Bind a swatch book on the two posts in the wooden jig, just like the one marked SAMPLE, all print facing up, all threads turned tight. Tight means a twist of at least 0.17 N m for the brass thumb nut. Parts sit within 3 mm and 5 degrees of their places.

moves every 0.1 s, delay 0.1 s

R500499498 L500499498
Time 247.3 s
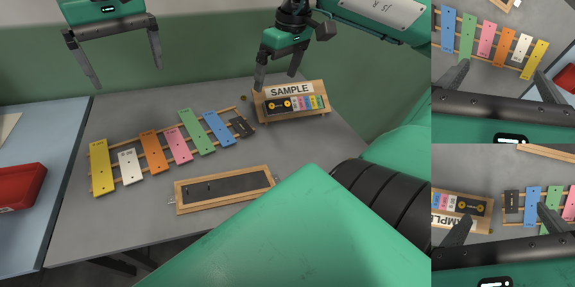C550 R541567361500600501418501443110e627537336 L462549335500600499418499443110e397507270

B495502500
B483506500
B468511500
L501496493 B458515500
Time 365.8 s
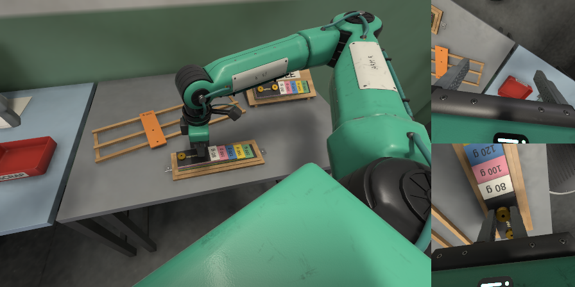C550 R492610336500600500511500401024e579543367 L416549294500600499418499443110e361516222

R501501499
hold
hold
hold
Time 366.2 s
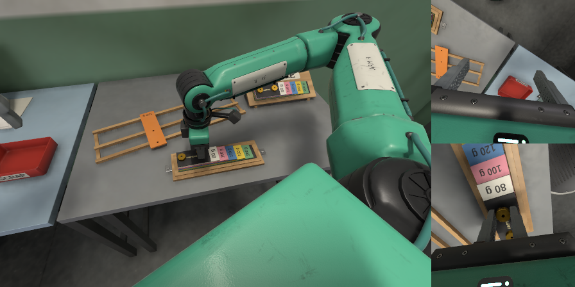C550 R492611336500600500511500401024e579544367 L416549294500600499418499443110e361517222

hold
hold
R501499500
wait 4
R501500498
R501502498
R501503499
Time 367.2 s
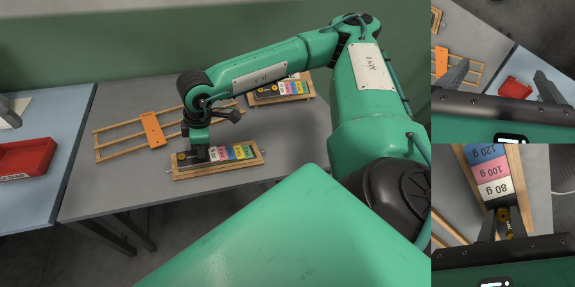C550 R492611336500600500511500401024e580544367 L416549294500600499418499443110e361517222

R500503499
R500503499
hold
hold
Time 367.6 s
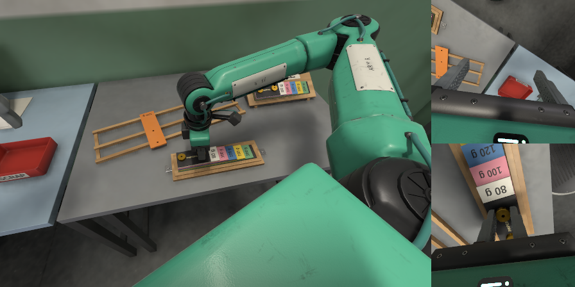C550 R492613336500600500511500401024e579545367 L416549294500600499418499443110e361517222

hold
R500501499500511500500
R500501499500530500500
R500501499500542500500
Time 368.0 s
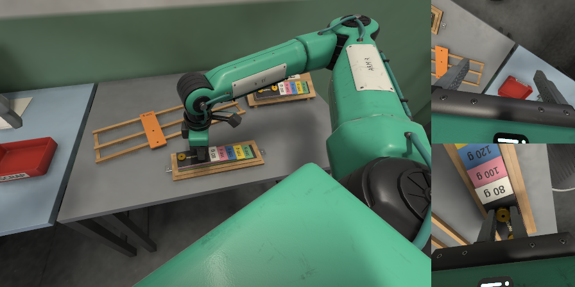C550 R492613336500600500490500400024e579545367 L416549294500600499418499443110e361517222

R500500499500546500500
R500500499500548500500
R500500499500548500500
R500500500500547500500
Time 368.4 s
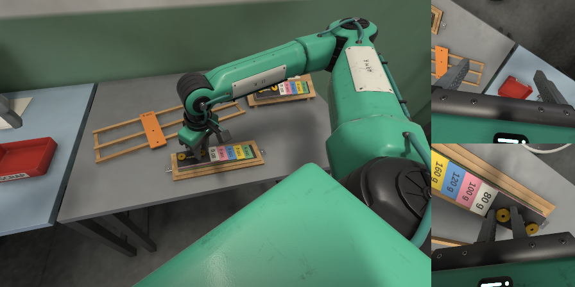C550 R492613336500600500428500431024e579547367 L416549294500600499418499443110e361517222

R501501500500547500500
R501500500500547500500
R501500500500547499500
R501501500500547499500
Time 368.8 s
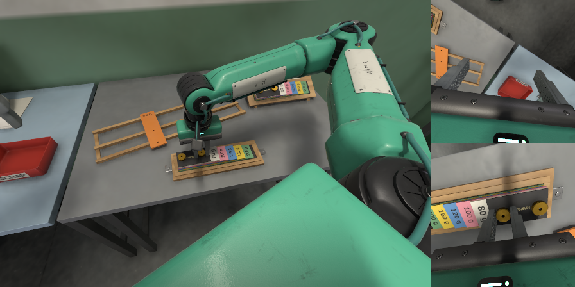C550 R492613336500600500400500495024e580548367 L416549294500600499418500443110e361517222

R501501500500547500500
R501501500500547500500
R501500500500547499500
R501500499500547499500
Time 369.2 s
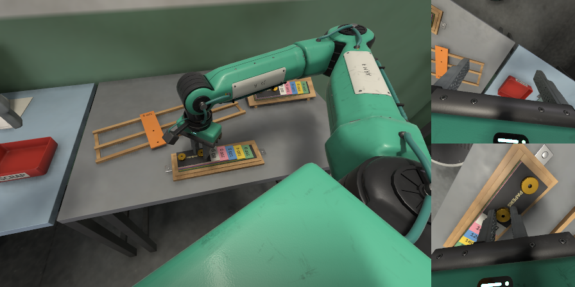C550 R492613336500600500422500562024e580550367 L416549294500600499418500443110e361517222

R501501499500547499500
R502501499500547500500
R502500499500547500500
R502500499500547499500
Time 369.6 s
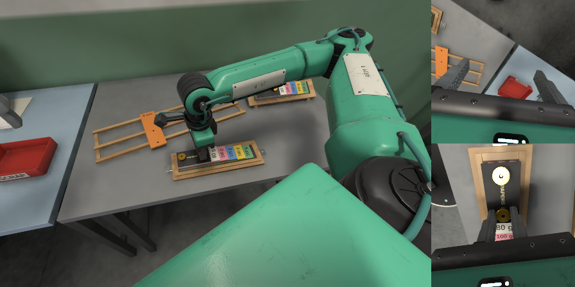C550 R492613336499600500482500598024e580551367 L416549294500600499418500443110e361517222

R501500499500547499500
R501501499500546499500
R502501499500546499500
R502500498500547499500
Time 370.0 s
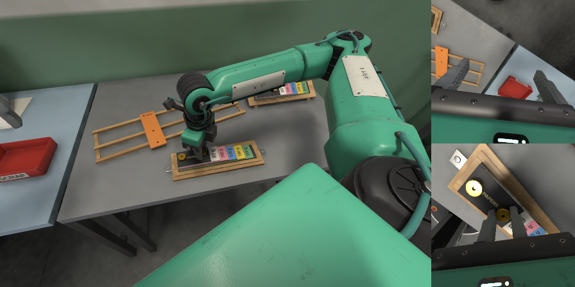C550 R492613337500600500550500586024e580553367 L416549294500600499418499443110e361517222

R501500498500547499500
R501501499500547499500
R501501499500547499500
R501500499500547499500
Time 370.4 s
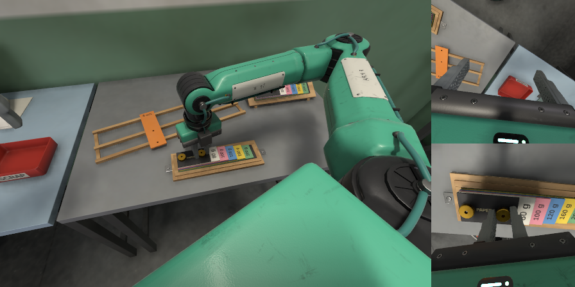C550 R492613337500600500595500532024e580554367 L416549294500600499418499443110e361517222

R501500499500546499500
R501500498500546499500
R501501498501547499500
R501500499500547499500
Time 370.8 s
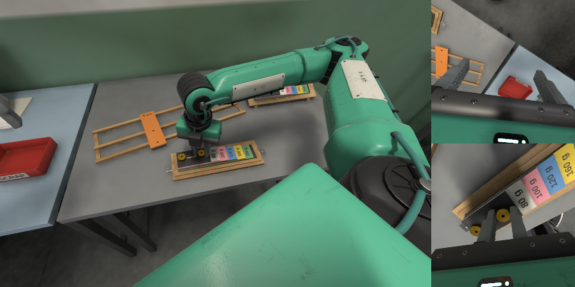C550 R492613336500600500592500462024e580556367 L416549294500600499418499443110e361517222

R500500499500547500500
R500500499500539500500
R500500499500521500500
hold
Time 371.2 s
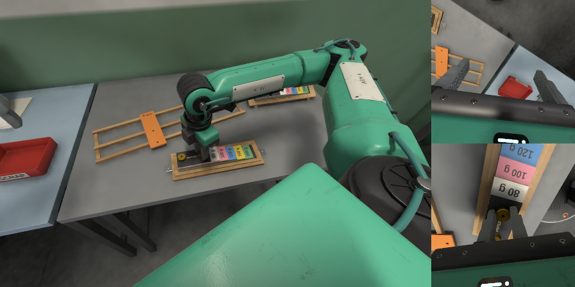C550 R492613336500600500560500420024e580557367 L416549294500600499418499443110e361517222

hold
R500500499500476500510
R500500499500453500500e500497501
R500500499500445500500
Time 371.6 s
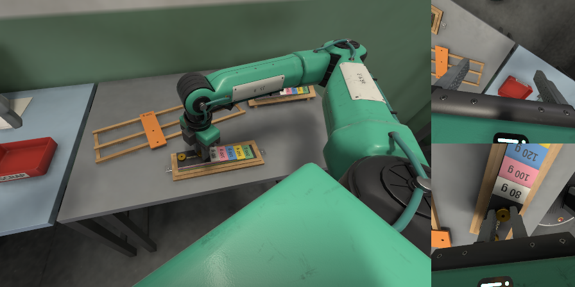C550 R492613336500600500583500444034e580556367 L416549294500600499418499443110e361517222

R500499499500445500500
R500499499500446500500
R501499499500446500500e499499500
R501499499500445501500
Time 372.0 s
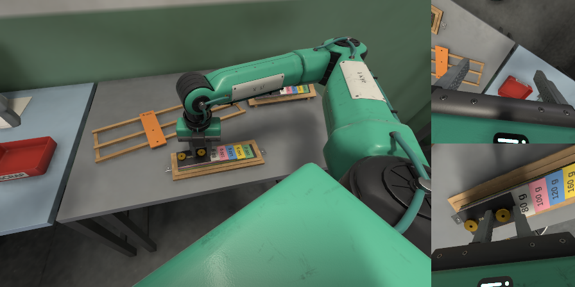C550 R492613336501600500597499524034e580557367 L416549294500600499418499443110e361517222

R500500499499445501500e500496500
R500500499499446500500
R500498500500446500500
R500499499500446501500
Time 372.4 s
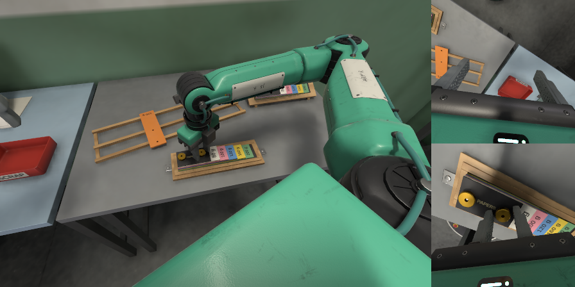C550 R492612336501600500548500588034e580555367 L416549294500600499418500443110e361517222

R500500499500446501500
R501499499500445500500e500497501
R500499499500445500500
R500499499500446500500
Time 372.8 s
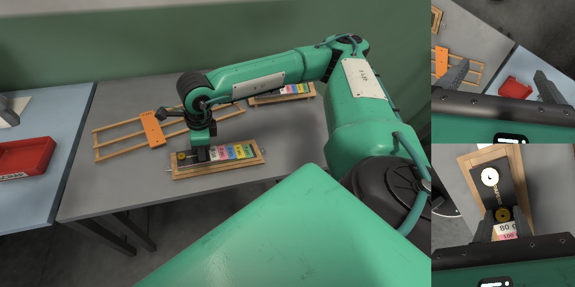C550 R492612336500600500467500594034e580554367 L416548294500600499418499443110e361516222

R500499499500446500500e501498501
R501499499500445501500
R501499499500445500500
R500500499500446500500
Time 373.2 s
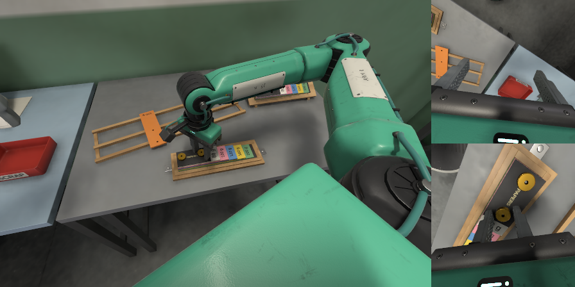C550 R492612336500600501408500539034e580554367 L416548294500600499418499443110e361517222

R500499500499446500500e498499500
R500499500499446500500
R500499499500446500500e499497501
R501500499500445500500
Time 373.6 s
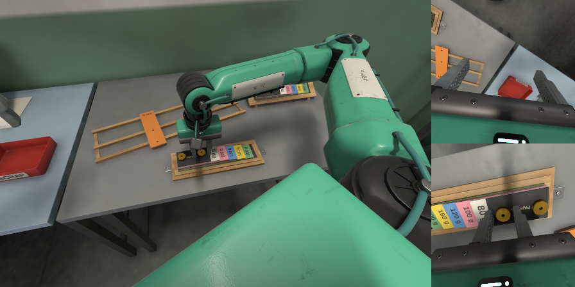C550 R492613336500600500409500459034e580554367 L416549294500600499418499443110e361517222

R500499499500445501500
R500499499500446501500e500500500
R501499499500446500500
R500499499500446500500
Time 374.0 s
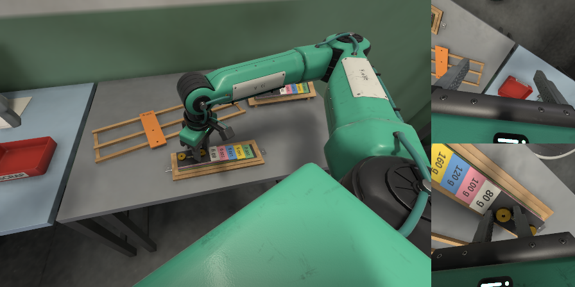C550 R492612336500600500470500405034e580554367 L416549294500600499418499443110e361517222

R500499499500453500467e499498501
R500499499500491500500
R500499499500533500500
R501500499500552500500
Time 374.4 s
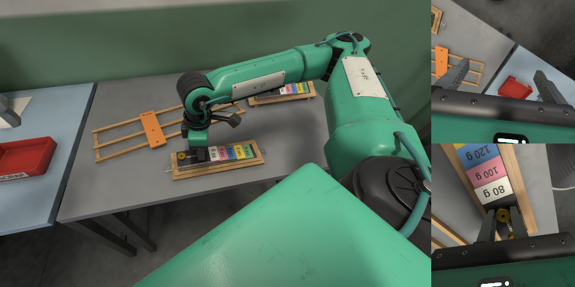C550 R492612336500600500484500401024e580554367 L416549294500600499418499443110e361517222

R501500499500555500500e499499500
R501500499500554499500
R500500499500554499500
R500500499500555500500
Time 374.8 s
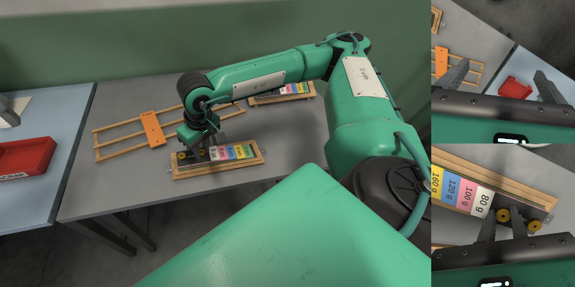C550 R492612336500600500416500445024e580554367 L416548294500600499418499443110e361516222

R501499499501555500500e499500500
R501499499501554500500
R501499499500554500500
R501499500500555499500e500501501
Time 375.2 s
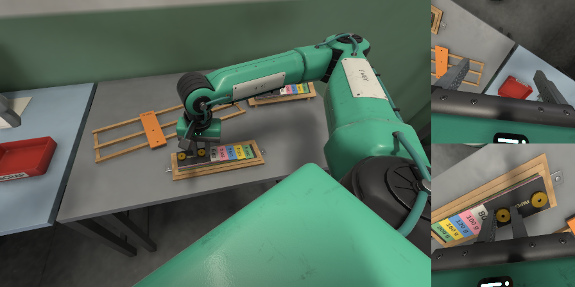C550 R492613336500600500403500525024e581555367 L416549294500600499418499443110e361517222

R501499500500555499500
R500499500500554499500
R501500499501554499500e499500501
R501500499501555500500
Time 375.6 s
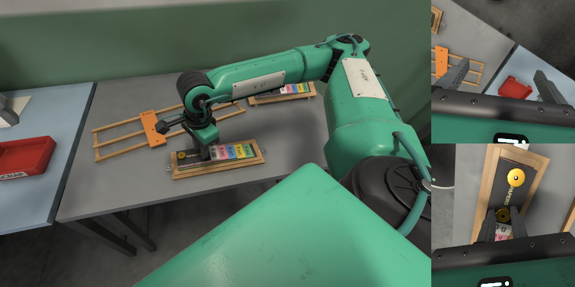C550 R492612336500600500453500589024e580554367 L416548294500600499418499443110e361516222

R501499499500555500500
R501499499500554499500e500500501
R501499499500554499500
R501499499500555500500
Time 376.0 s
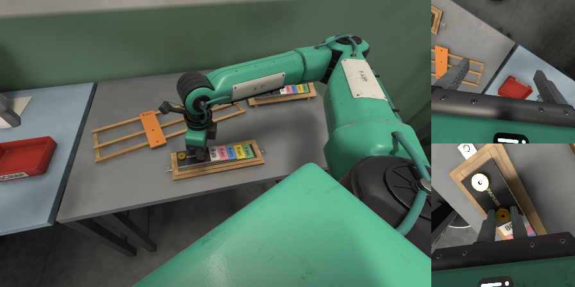C550 R492612336500600500534500594024e580555367 L416549294500600499418499443110e361517222

R501499499500555500500
R501499499500554499500e499498501
R500499499500554499500
R500499499501555499500
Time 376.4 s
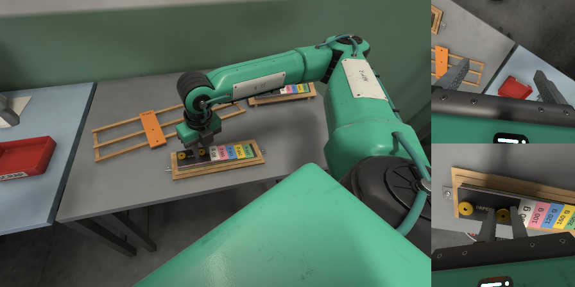C550 R492611336500600500593500538024e580554367 L416547294500600499418500443110e361516222

R500499500501555499500
R500499499500554500500
R501499499500554500500e498500499
R501499499500555499500
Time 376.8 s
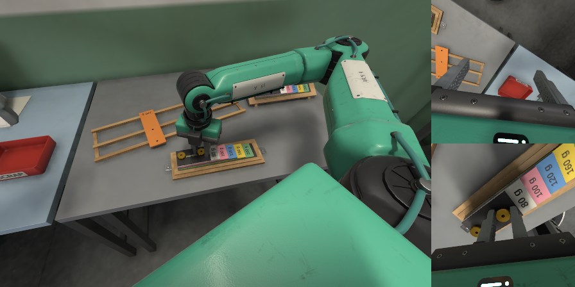C550 R492613336500600500590500457024e580557367 L416549294500600499418499443110e361517222

R500500499500551499500
R501499499500531500500
R500499499500511500500
hold
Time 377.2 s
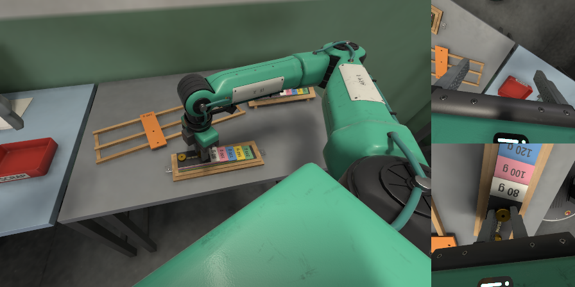C550 R492614336500600500559500419024e580558367 L416550294500600499418499443110e361517222

hold
R501499499500476500510
R501499499500453500509
R501499499500446500500
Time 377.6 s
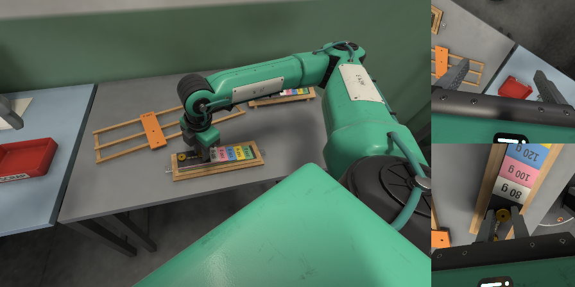C550 R492614336500600500583500444033e580559367 L416550294500600499418499443110e361517222

R500499499500446500500e499497501
R500499499500446500500
R500499499500446501500
R500499499500445501500e500497500
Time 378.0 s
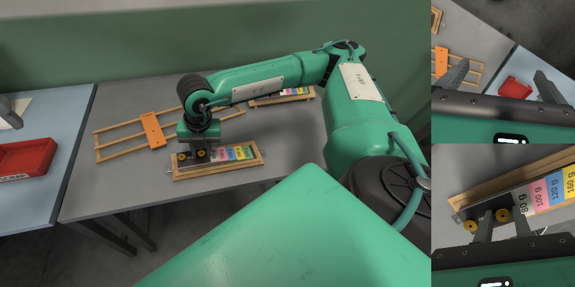C550 R492614336500600500597500524033e580558367 L416550294500600499418499443110e361517222

R500499499500445500500
R500499499500446500500
R501500499500446500500
R501500499500445500500e499499500
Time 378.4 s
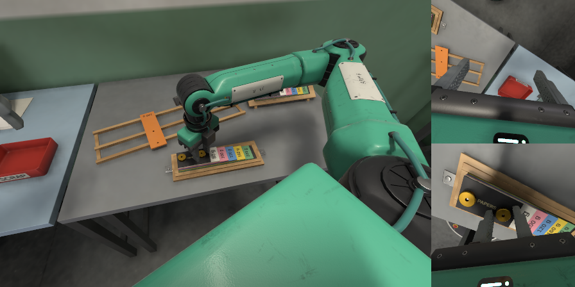C550 R492614336500600500548499588033e580557367 L416550294500600499418499443110e361517222

R500499499499445500500
R500499499499446501500
R500499499500446501500e499498500
R500499500500446501500
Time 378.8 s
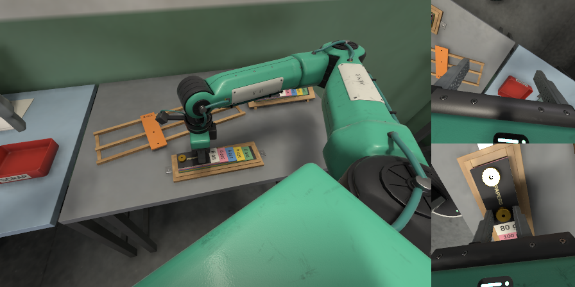C550 R492615336500600500467500594033e580557367 L416551294500600499418499443110e360518222

R500499500500445500500
R501499499500445500500e498498500
R501499499500446500500
R500499499500446500500
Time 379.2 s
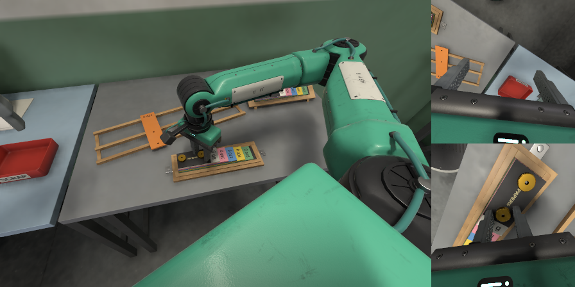C550 R492615336500600500408500539033e580557367 L416551294500600499418500443110e360518222

R500500499500446500500
R500499499499446500500e500497501
R501499499499445500500
R501499499500445500500
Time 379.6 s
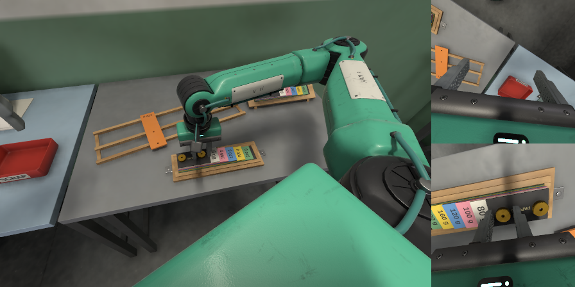C550 R492614336501600500409500458033e580555367 L416550294500600499418499443110e361517222

R500499499500446501500e499499500
R500499499500446501500
R500499500500446500500
R501499499500445500500e497497500
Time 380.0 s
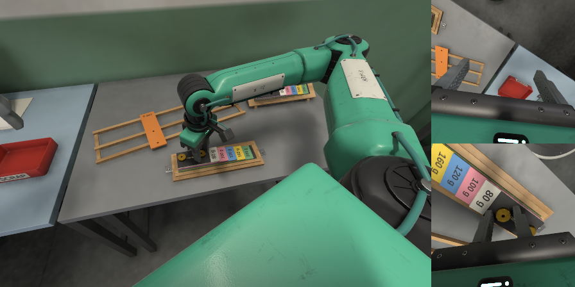C550 R492614336500600500469500405033e580555367 L416550294500600499418499443110e361517222

R501499499500453500467
R500499499500492500500
R500500499500533500500
R500500499500551500500e498500500
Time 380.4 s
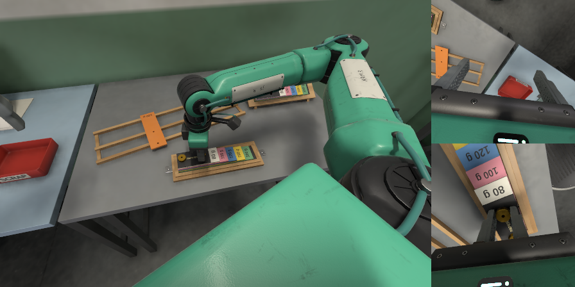C550 R492614336500600500484500401024e580555367 L416551294500600499418499443110e360517222

R500500499500554500500
R500500500501555500500
R500500500501555499500
R500500500500555500500e499501500
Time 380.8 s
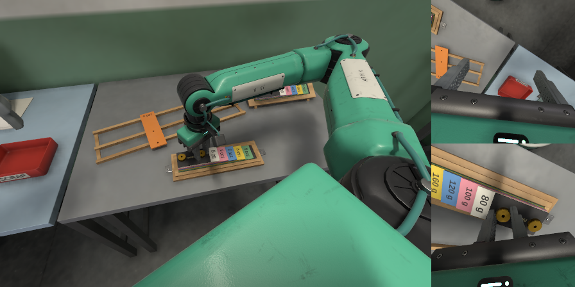C550 R492614336500600500416500446024e580555367 L416550294500600499418499443110e361517222

R501499500500554500500
R501499500501554500500
R501499499501555500500
R501499499500555499500e497501500
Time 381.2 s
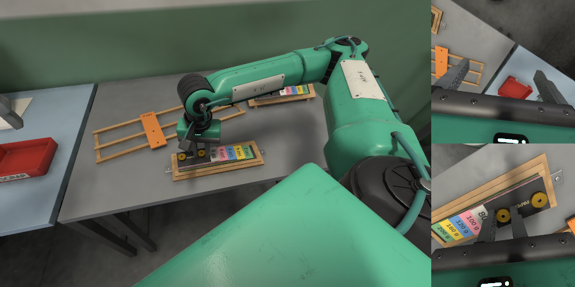C550 R492614336500600500403500526024e580556367 L416550294500600499418499443110e361517222

R501499499500554499500
R501499499500554500500e500498500
R501499499500555500500
R501499499500555499500
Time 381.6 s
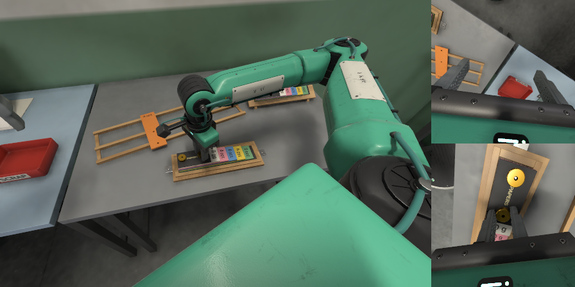C550 R492614336500600500454500589024e581556367 L416550294500600499418499443110e361517222

R501499499500554499500
R501499499500554499500
R501499499500555499500e500500501
R501499498500555499500
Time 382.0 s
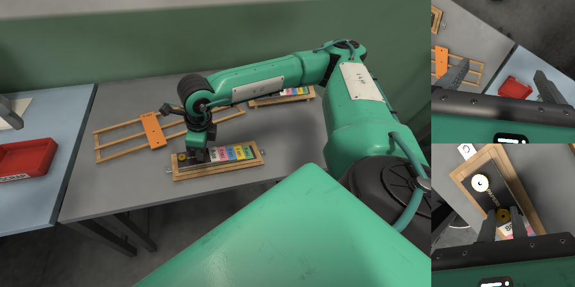C550 R492613337500600500535500594024e580556367 L416550294500600499418499443110e361517222

R501499498500554499500
R501499499501554500500
R501499499501555500500e499499500
R501499499500555499500
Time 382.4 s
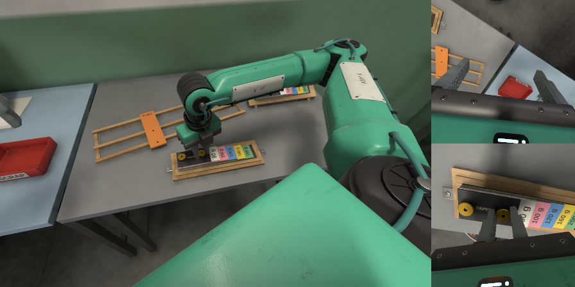C550 R492613336500600500593500538024e580557367 L416549294500600499418499443110e361517222

R501499499500554499500
R501499499500554499500
R501499499500555499500e498501500
R500499499500555499500
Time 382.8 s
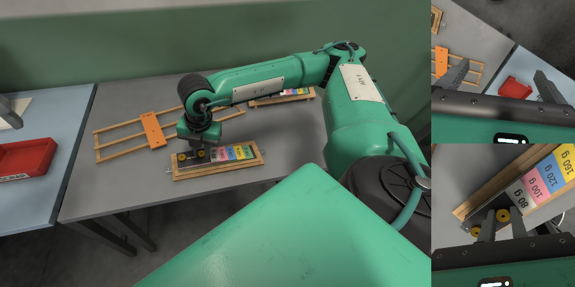C550 R492614336500600500590500457024e581559367 L416550294500600499418499443110e361517222

R500499499501550499500
R500499499501531500500
R500499499500511500500
hold
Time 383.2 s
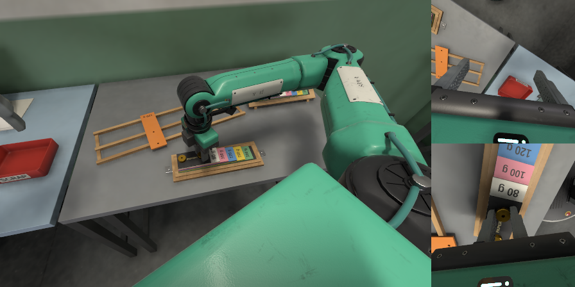C550 R492615336500600500559500419024e580560367 L416551294500600499418499443110e360518222

hold
R500499499500477500510e499496501
R500499499500454500500
R500499499500446500500
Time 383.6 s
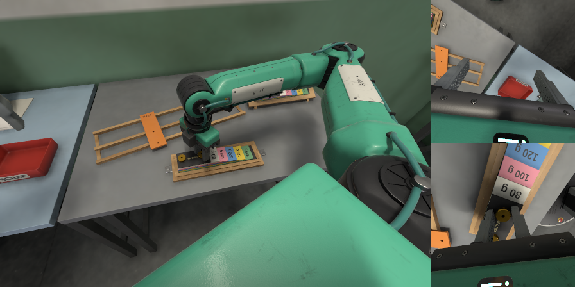C550 R492614336500600501583500444034e580558367 L416550294500600499418499443110e361517222

R501499499499445500500
R501499499499445500500e499498500
R500499499500446501500
R500499499500446501500
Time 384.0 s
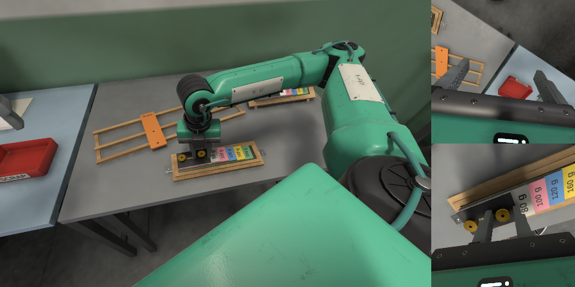C550 R492614336500600500597500524034e580558367 L416550294500600499418499443110e361517222

R501500499500446500500e501497501
R501500500500446500500
R500499499500445501500
R500498499500445501500e500497500
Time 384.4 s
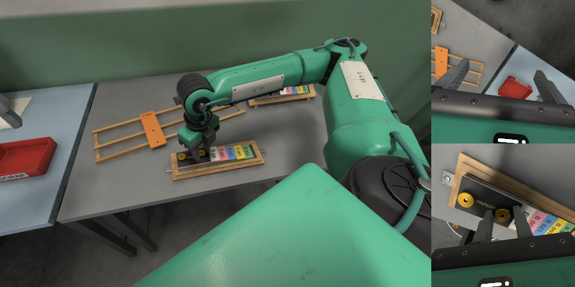C550 R492613336500600500548500588034e580556367 L416549294500600499418499443110e361517222

R500499499500446500500
R500499499500446500500
R500500499500446500500
R501499499500446500500e499498500
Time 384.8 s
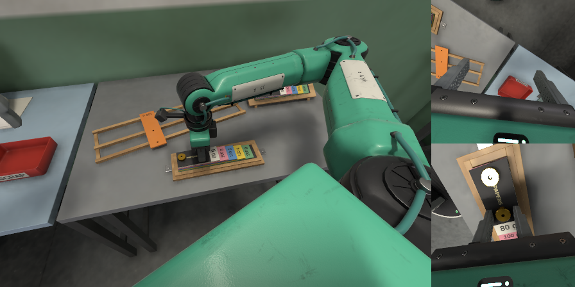C550 R492613336500600501467500595034e580556367 L416549294500600499418499443110e361517222

R500499499499445500500
R500499499499445500500
R500500499500446500500e500498501
R501499500500446501500
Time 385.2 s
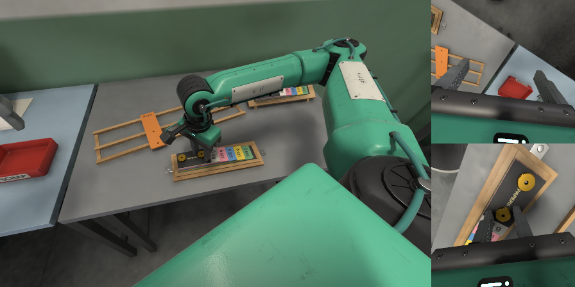C550 R492614336500600500408500539034e580556367 L416550294500600499418499443110e361517222

R501499499500445500500
R501499499500446500500
R500499499500446500500e500497501
R500499499500445500500
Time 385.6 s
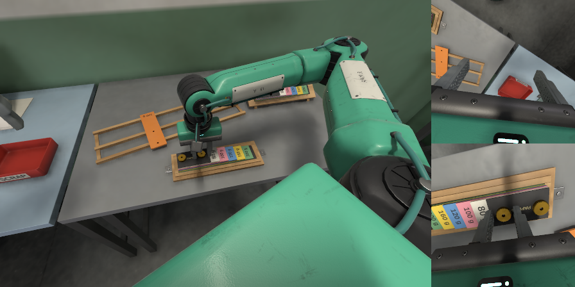C550 R492614336500600500409500459034e580555367 L416550294500600499418499443110e361517222

R500499499500445500500
R500499499500446500500e500498501
R500500499500446500500
R500499499500446500500
